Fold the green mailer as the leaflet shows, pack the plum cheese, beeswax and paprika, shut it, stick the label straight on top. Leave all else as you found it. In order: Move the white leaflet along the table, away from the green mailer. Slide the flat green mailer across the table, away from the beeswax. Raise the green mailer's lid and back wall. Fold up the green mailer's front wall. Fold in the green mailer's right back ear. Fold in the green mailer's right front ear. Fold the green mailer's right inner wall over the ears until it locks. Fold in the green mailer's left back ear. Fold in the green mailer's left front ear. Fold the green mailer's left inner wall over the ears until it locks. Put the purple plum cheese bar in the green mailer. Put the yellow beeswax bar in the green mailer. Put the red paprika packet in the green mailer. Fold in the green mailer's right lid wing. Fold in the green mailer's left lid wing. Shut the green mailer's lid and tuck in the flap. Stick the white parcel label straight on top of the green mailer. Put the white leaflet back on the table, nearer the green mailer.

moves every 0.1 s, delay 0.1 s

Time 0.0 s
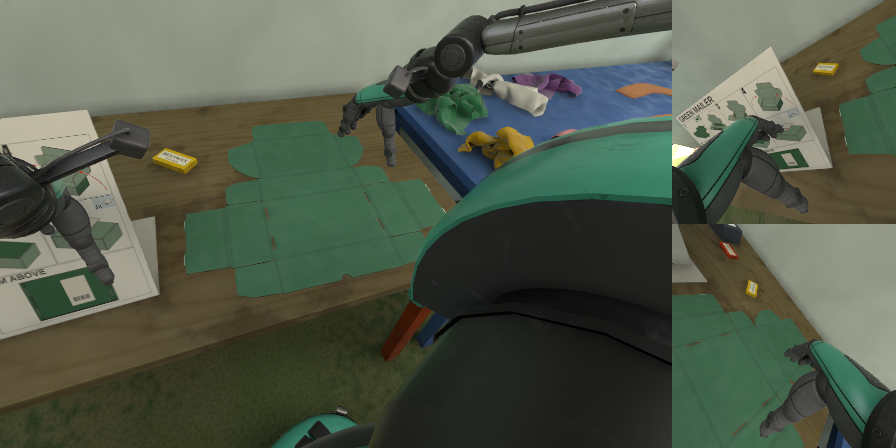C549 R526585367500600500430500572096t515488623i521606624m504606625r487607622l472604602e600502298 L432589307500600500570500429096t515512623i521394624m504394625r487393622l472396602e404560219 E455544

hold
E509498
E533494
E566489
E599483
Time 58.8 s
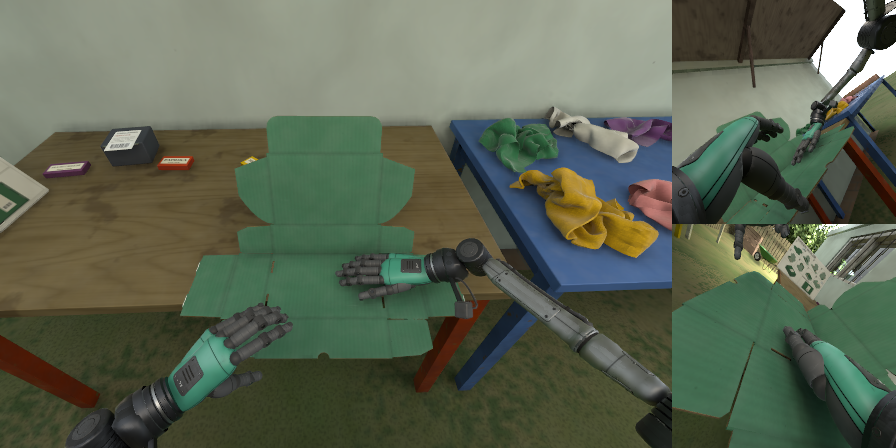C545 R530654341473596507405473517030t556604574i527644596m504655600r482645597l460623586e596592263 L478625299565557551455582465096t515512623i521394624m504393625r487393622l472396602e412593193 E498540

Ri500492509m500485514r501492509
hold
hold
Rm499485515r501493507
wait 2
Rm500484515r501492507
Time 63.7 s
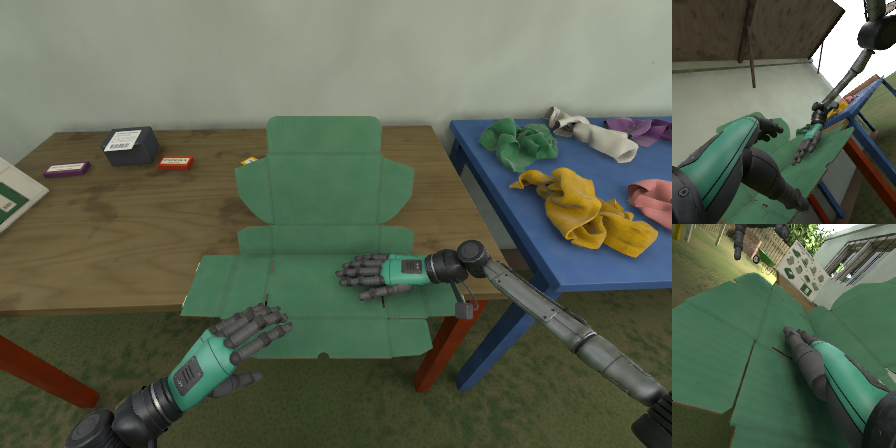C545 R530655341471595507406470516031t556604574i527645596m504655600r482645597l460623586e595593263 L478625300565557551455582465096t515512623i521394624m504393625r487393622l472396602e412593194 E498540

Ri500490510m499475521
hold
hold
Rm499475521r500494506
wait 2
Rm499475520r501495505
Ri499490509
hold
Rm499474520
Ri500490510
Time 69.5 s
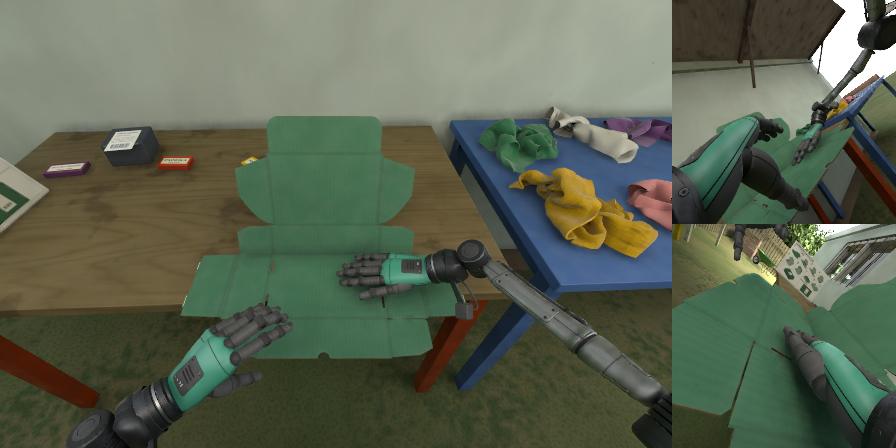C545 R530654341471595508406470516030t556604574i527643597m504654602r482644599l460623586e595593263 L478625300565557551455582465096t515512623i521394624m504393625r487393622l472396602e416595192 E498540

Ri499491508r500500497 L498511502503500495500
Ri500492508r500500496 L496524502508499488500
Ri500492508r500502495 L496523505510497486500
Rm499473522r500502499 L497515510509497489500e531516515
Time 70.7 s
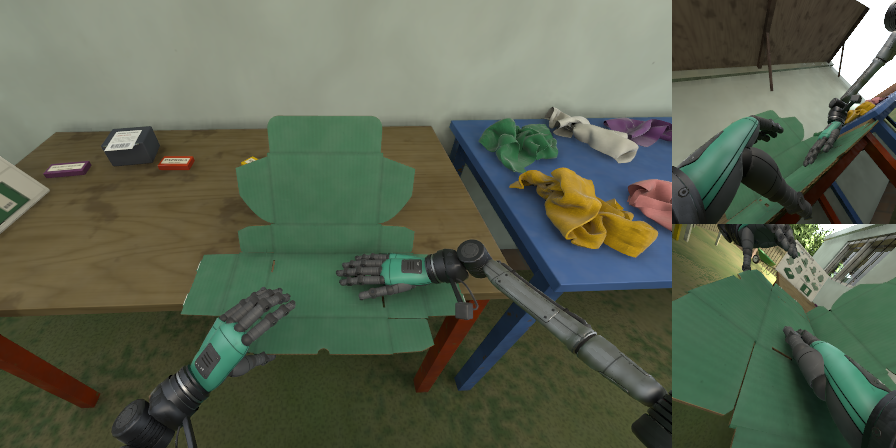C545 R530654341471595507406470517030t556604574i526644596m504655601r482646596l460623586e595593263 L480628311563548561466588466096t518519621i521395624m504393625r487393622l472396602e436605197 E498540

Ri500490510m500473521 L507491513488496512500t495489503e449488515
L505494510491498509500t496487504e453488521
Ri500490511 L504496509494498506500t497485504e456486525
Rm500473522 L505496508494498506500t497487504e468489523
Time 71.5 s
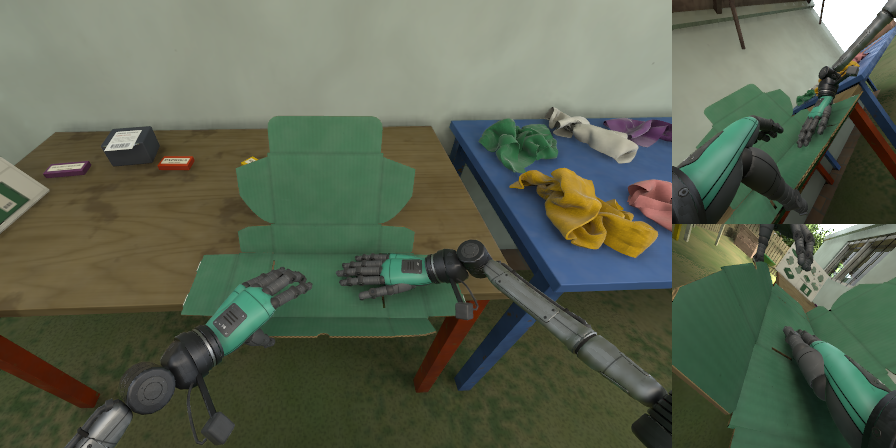C545 R530655341471595507406470517030t556604574i527644597m504654601r482646597l460623586e595593263 L484625317540579546448561440096t514512623i521395624m504393625r487393622l472396602e415601206 E498540

Rm500472523 L505503514483495513500t500491502
Rm500471523r500498501 L505503514483495513500
Ri500490510r500497501 L505505513483495513500t501492502
Rr500497502 L504506512483496513500e513507539
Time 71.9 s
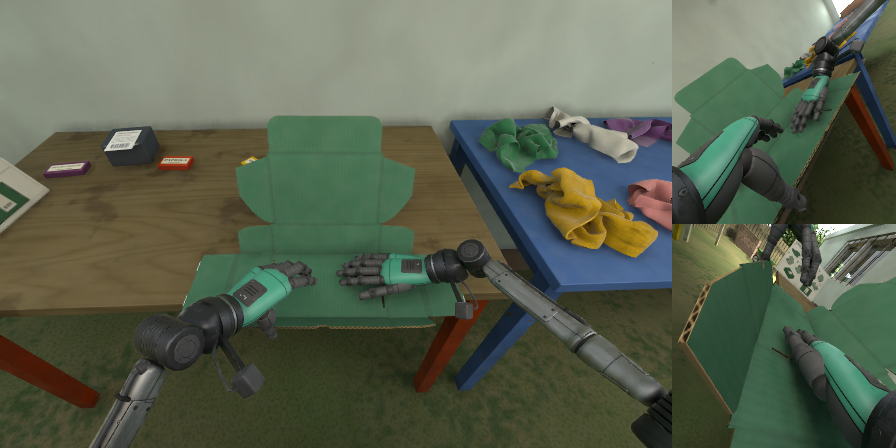C545 R530654341471596507406470517030t556604574i527644596m504654601r483645596l460623586e595593263 L485626320521594527444535425096t514509623i521395624m504393625r487393622l472396602e431609215 E498540

L503506511483496512500t501492502e503502544
Ri500489510 L502508511482496512500t501493501e503499545
Rr500499501 L502509511482496512500t501494501e500496547
Rr500498503 L502509511482497512500t501495501e500493547
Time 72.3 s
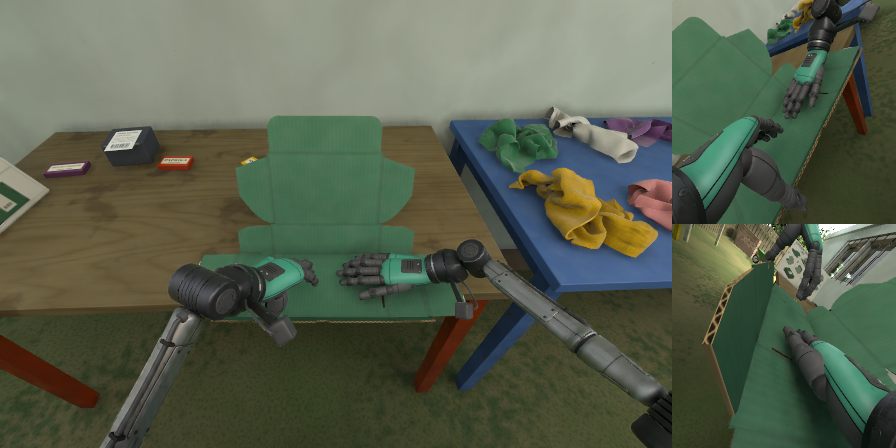C545 R530654341471596507406470517030t556604574i527644597m504654601r483644596l460623586e595593263 L485629323503600504445504416096t515510623i521395624m504393625r487393622l472396602e434610232 E498540

Rr499499502 L501509511482498511500t500496501e505492544
Rr499498503 L501509511483498510500t500497500e505489540
Ri500489510r500498503 L502508511485498508500e502488536
Rr500497504 L501507513491499505500e498489526
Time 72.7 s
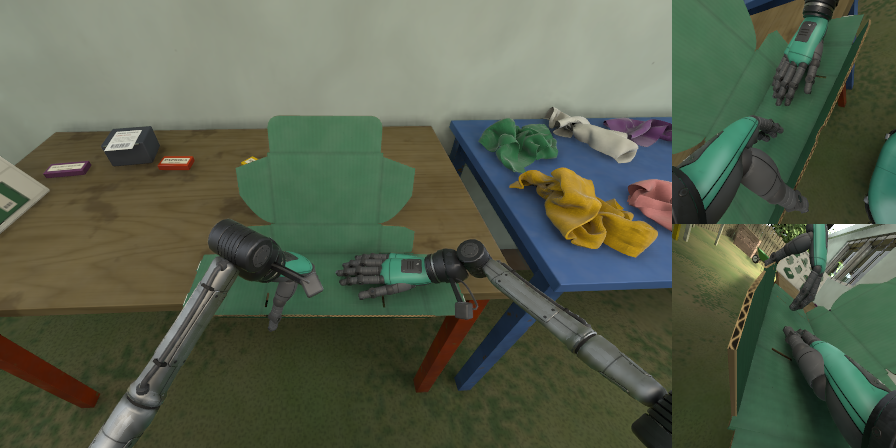C545 R530654342471595507406470517030t556604574i526643597m504654601r482644597l460623586e595593264 L484632325487597478450475417096t515512622i521395624m504393625r487393622l472396602e435607250 E498540

Ri501489511m501472522r500498503 L501505513t500495501e497492516
Ri501490510r500497504 L501505512499500501500e496494510
Rr500498503 L501506510t499494502e496496507
Ri501489510r500499502 L501509507e497499502
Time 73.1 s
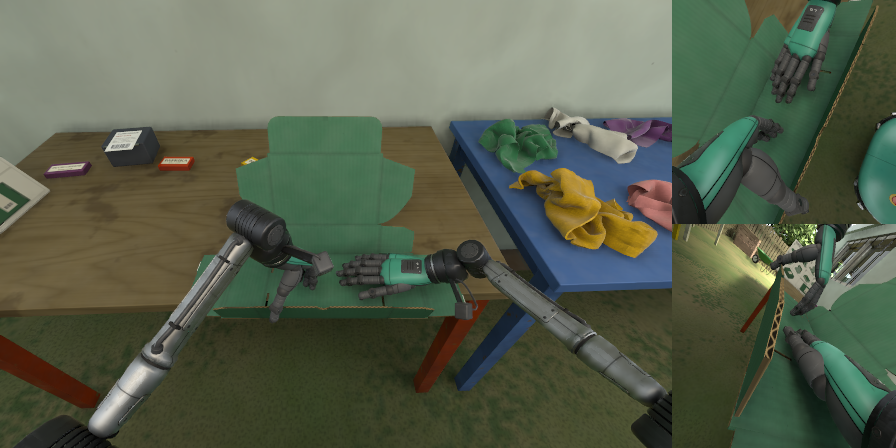C545 R530654342471595508406470517030t556604574i527643597m504654601r482644598l460623586e595593264 L484632328482594470452465419096t516513622i521395624m504393625r487393622l472396602e435603259 E498540

L500512504t499493502
Ri500489511 L499513501
L499514498
L499517495t498495501
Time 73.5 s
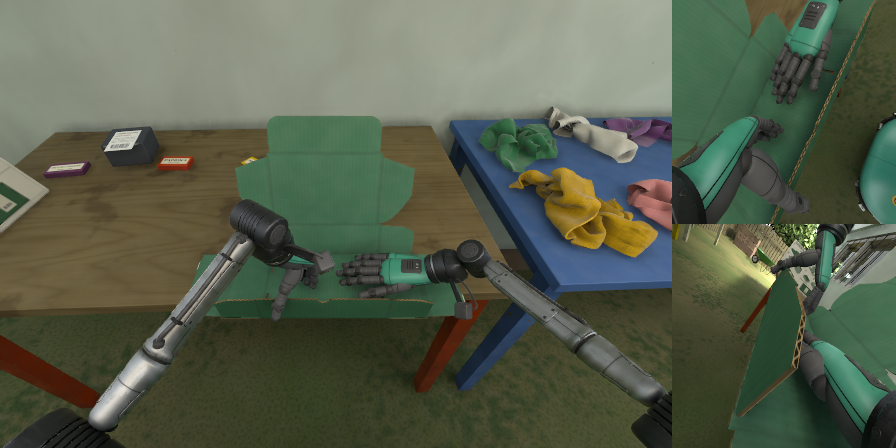C545 R530654342471595507406470517030t556604574i527643597m505654601r483645598l460623586e595593263 L484634329482594471452466419096t516512622i521395624m504394625r487393622l472396602e434603259 E498540

Ri500490511 L499519493
Rr500498502 L498518494m501500502
Ri500490510 Lm503500503
Rm500473522
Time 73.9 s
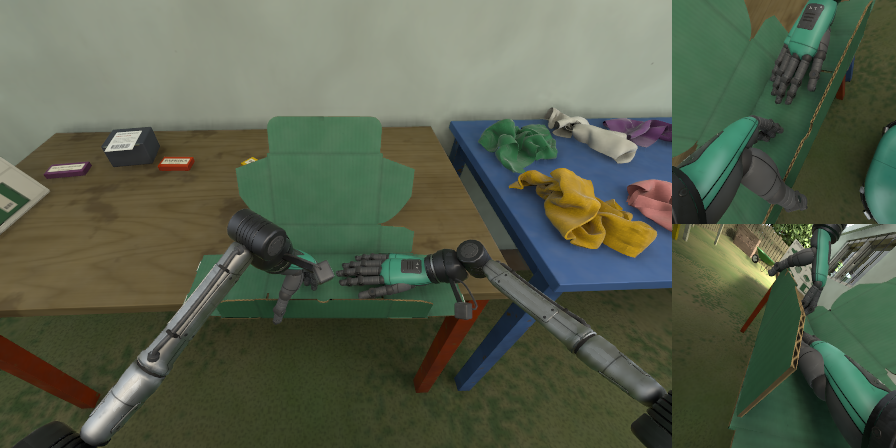C545 R530654342471595507406470517030t556604574i527644597m504654601r482645598l460623586e595593264 L485635329484595475452470417096t515509623i521395624m502393623r487393622l472396602e433604257 E498540

Rr500499501 Lm504501504
Ri501491509
Lm504501504
Rr500498502 Lm505501503
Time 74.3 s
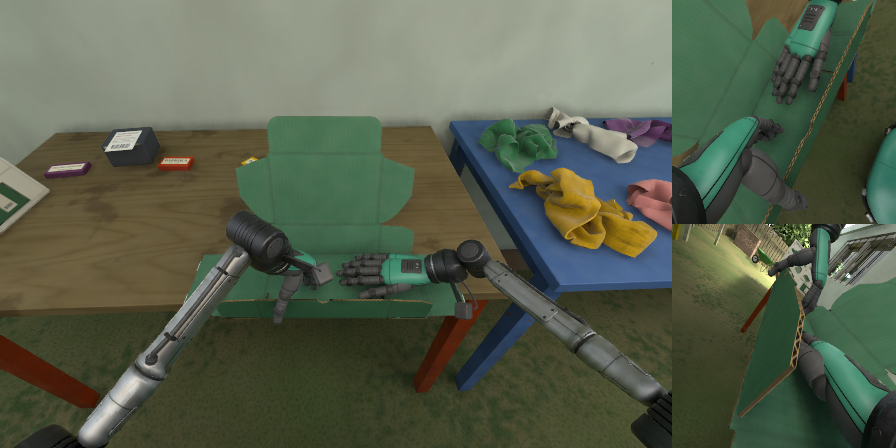C545 R530654342471595507406470517030t556604574i526644597m504654601r482645597l460623586e595593264 L485635329484596476452472417096t515509623i521395624m502393625r487393622l472396602e432604256 E498540

hold
Ri501491509 L498518496
Rm501472522 Lm505501502
Lt499498501
Ri501490509m501472523 L498517496
L498516496m505501502
Ri501490509 L498515496m506502502
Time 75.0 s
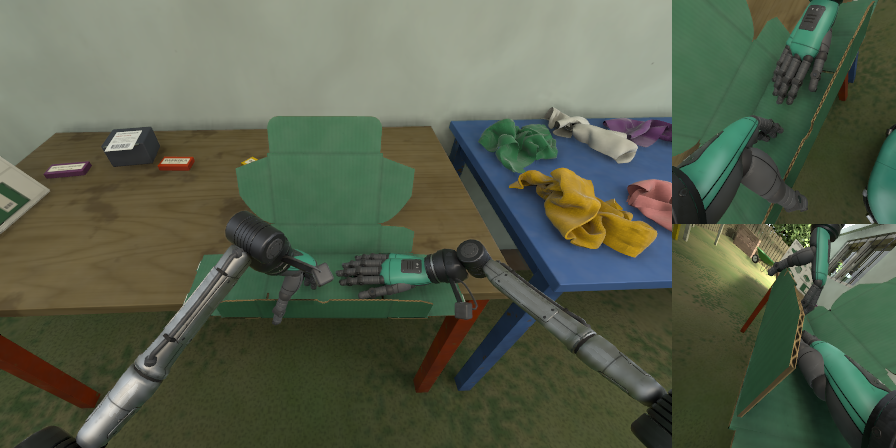C545 R530654342471596507406470517030t556604574i527643597m504654601r482645597l460623586e595593264 L485634329484596477453472416096t515510623i521395624m503393625r487393622l472396602e432604256 E498540

Ri501490509m501471522 L499514496t499497500
Ri501489510m501472522 L499514497
Rm501471522
Ri500488510r500498502 Lt499498501m505503502
hold
Ri500489510 Lm505504502
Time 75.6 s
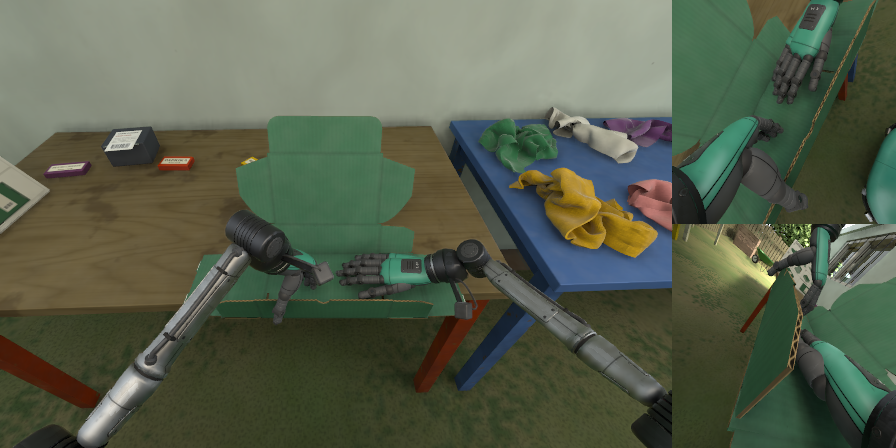C545 R530654342471595507406470517029t556604574i527642597m505653602r482644598l460623586e595593264 L484634329484596476453471416096t516509623i521395624m504392625r487393622l472396602e432604256 E498540

Ri500490510
Ri500491509 Lt498498500
Ri500490510 L499514496
Ri500489511 Lt498498500m505505502
Rm500472522
Ri500490510m500473522
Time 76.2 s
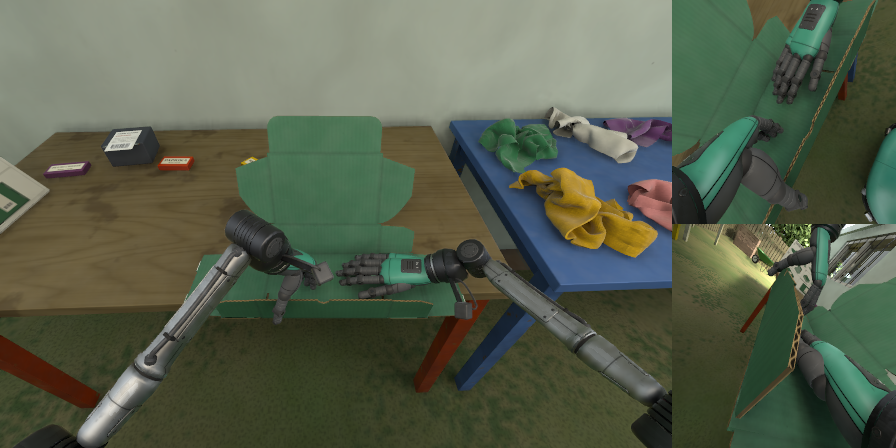C545 R530654342471595507406470517029t556604574i527643597m504653602r482644598l460623586e595593263 L484634328484596476453471417096t516509623i521395624m504392625r487393622l472396602e432604256 E498540

Ri500491510 Lt498498500
Ri500491509 Lm505506502
hold
Rr500498503
Lm505507502
hold
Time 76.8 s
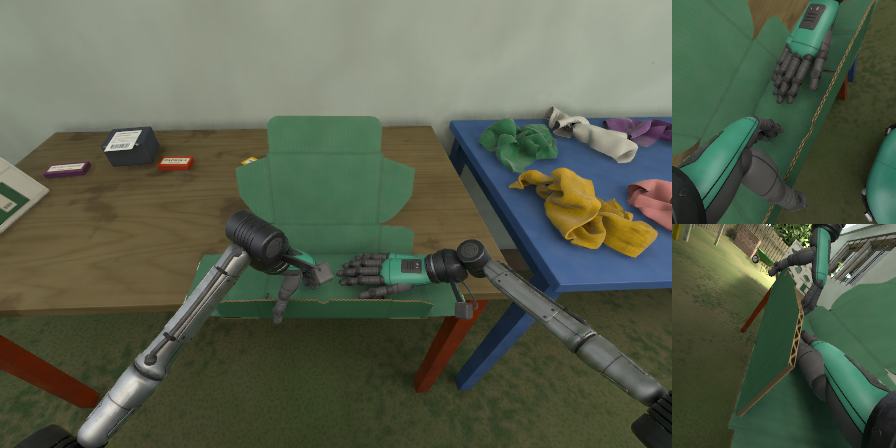C545 R530654342471595507406470517030t556604574i527643597m504654601r482645597l460623586e595593263 L484634328484596476453471417096t516508623i521395624m504392625r487393622l472396602e432604256 E498540

Rm500472522r500498502
Rr500499501
Rm500471522 Lt498498501
Rr500498502
Lm503505503
Rm501471522
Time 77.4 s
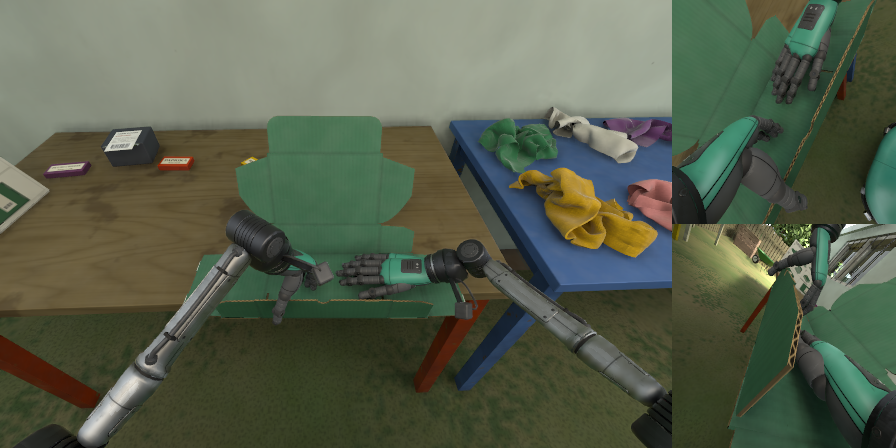C545 R530654342471595507406470517030t556604574i527643597m504654601r482645597l460623586e595593264 L484634328484596475453471417096t515510623i521395624m506394625r487393622l472396602e432604256 E498540

Ri500491509 Lm502505503
hold
Lt499498500
Rm501472522 Lm501505502
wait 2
Rr500499502
hold
Ri500492509 Lt500498500
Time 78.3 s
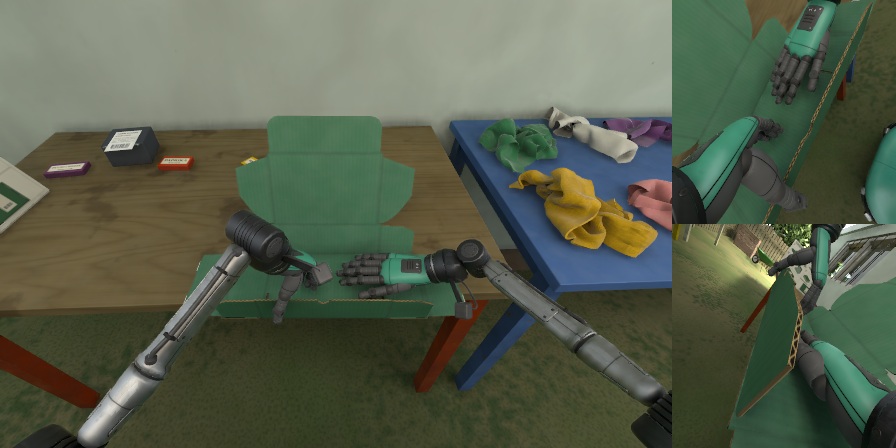C545 R530654342471595507406470517030t556604574i527643597m504654601r482645597l460623586e595593264 L485634328484596476452471417096t515508623i521395624m505394625r487393622l472396602e432604256 E498540

Lm501504502
Rr500495505
Ri500490510m500472522r500498501
Ri500489510r500496504 Lt499499501
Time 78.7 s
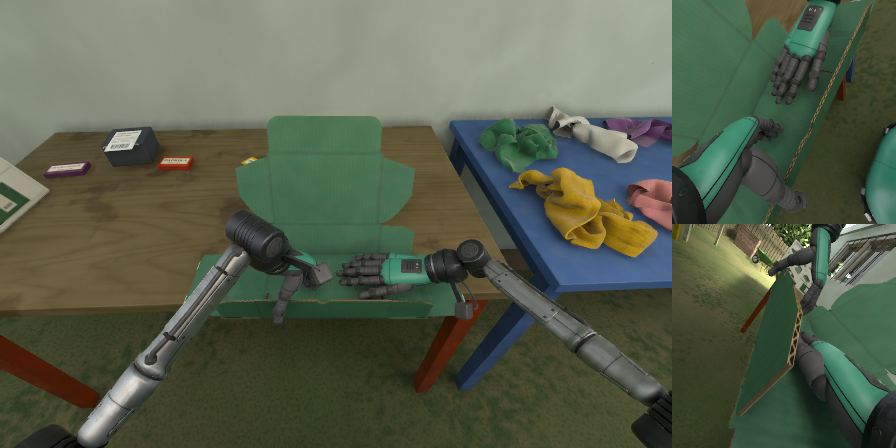C545 R530654342471595507406470517030t556604574i527644597m504654601r482645598l460623586e595593264 L485634328484596476452471417096t516508623i521395624m504394625r487393622l472396602e432604256 E498540

Rr500499501 Lt499499501m501503503
Ri500491508m501473522
Ri500492508
Lm501503502
hold
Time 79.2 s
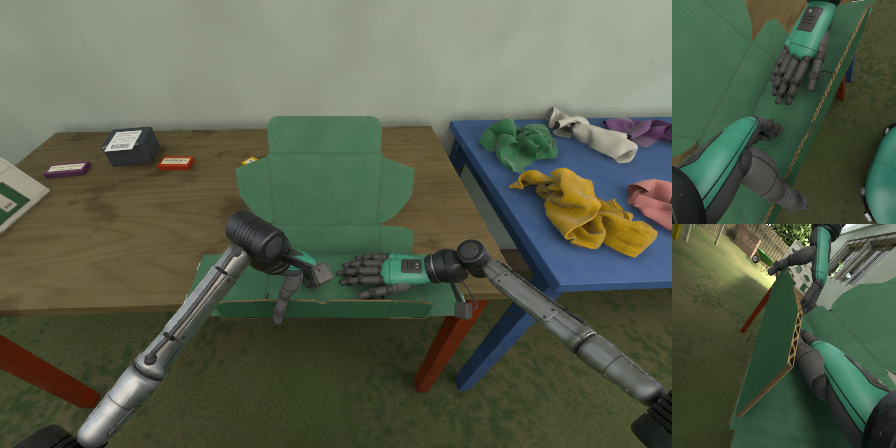C545 R530654342471596507406471517030t556604574i527644596m504654601r482645597l460623586e595593264 L485634328484596476452471417096t516509623i521395624m504394626r487393622l472396602e432604256 E498540

hold
Rm501472523
Lm501503501
Rm501471523
Rr501498502
Lt499498500m501503502
Rm501470523
R505513497r500498502
R505506497i500491509
R505500498r500498502 Lm501502502
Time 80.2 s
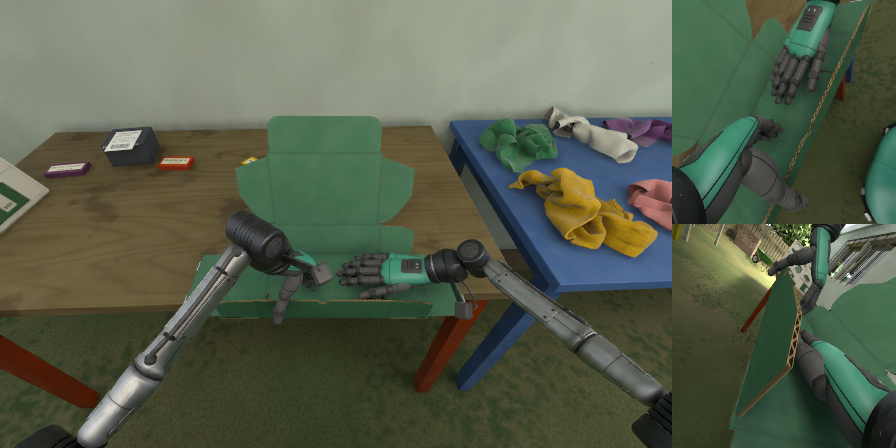C545 R530654341472596507406471517029t556604574i526643597m504653602r483645597l460623586e595593263 L485634328484596475452471417096t515508623i521395624m504394625r487393622l472396602e432604256 E498540

R505495499i501493507r500500501e510490505
R508491499r500501499e512489504
R512488499498500495500i501500500m502475516e512489501
R517485500498501496500i500506494m501482511r500501499
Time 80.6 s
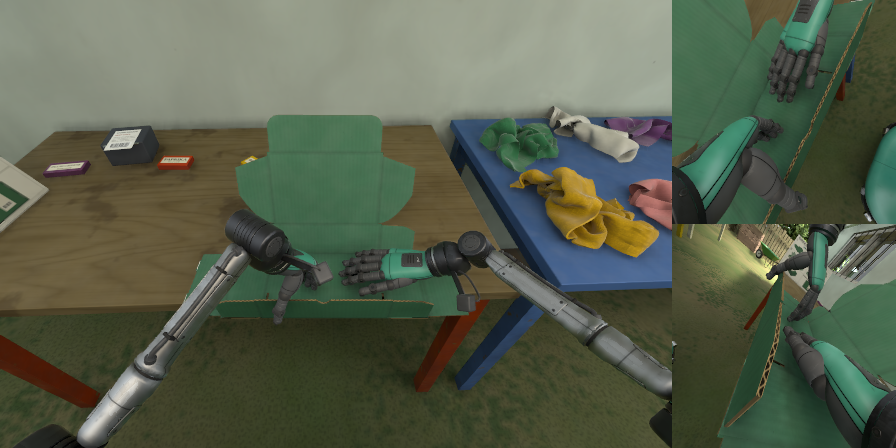C545 R531649340476597505405476517020t556604574i527635605m504642612r483644599l460623586e599590264 L485634328484596475452471417096t516509623i521395624m504395625r487393622l472396602e432604255 E498540

R523483501i500507492m500493505r500501499 Lm500501502
R529480502499502498500i499506494m500503499 Lm500500502
R534478503499503499500m499519487
R539479502499503499500m499522483
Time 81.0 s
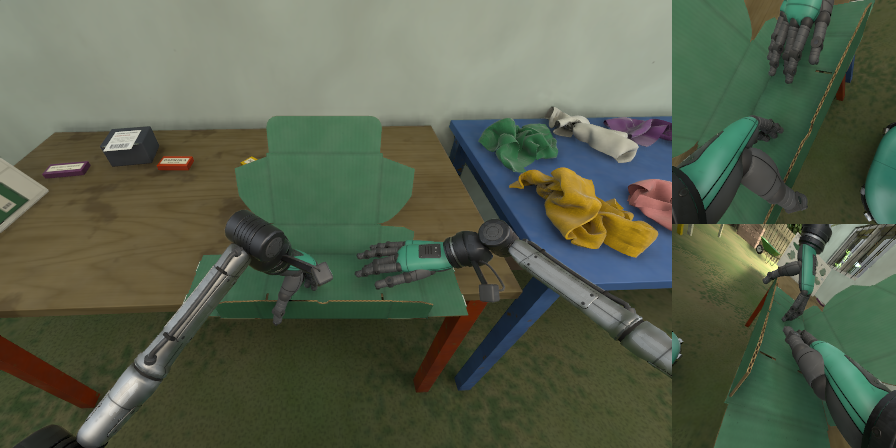C545 R540642340479598505404479519017t556604575i527642598m505630621r482645598l460623586e605585261 L485634328484596475452471417096t515509623i521395624m504395625r487393622l472396602e432604255 E498540

R543480502500503500500m499517486 Lm501499502
R545480503500503500500m500508492
R543481503499503500500m500503496
R529487502m500502497 Lm501498502
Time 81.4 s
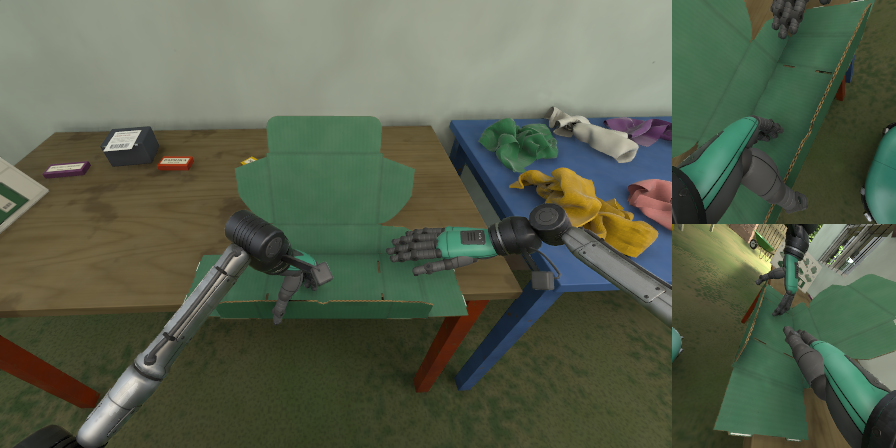C545 R558632340480598506405479524029t556604574i526643597m504652604r482645597l460623586e614579257 L485634328484596475452471417096t515509623i521395624m504395625r487393622l472396602e432604255 E498540

R512496502m500501498
hold
R499501502 Lm501497501
hold
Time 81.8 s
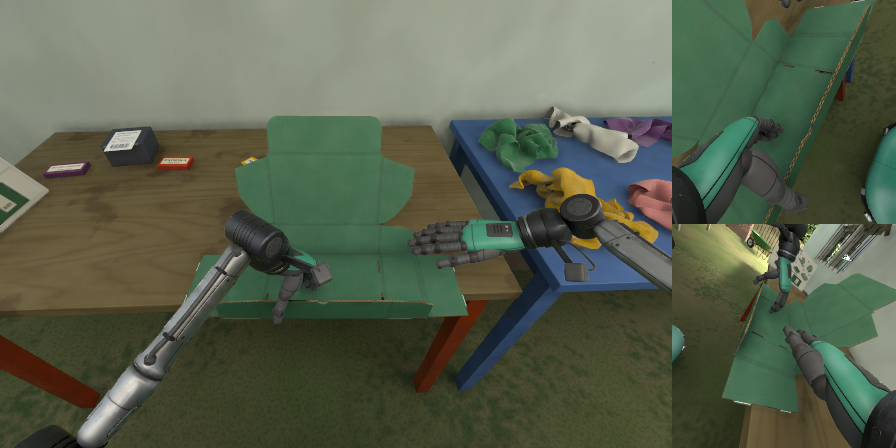C545 R565629341480598506406479525029t556604574i526643597m504653602r482645597l460623586e616576255 L485634328485596476452471417096t515509623i521395624m504395626r487393622l472396602e432604255 E498540

Lm500497501
R500502502 Lm500496501
hold
R499502502 Lt500498501
Lm501496500
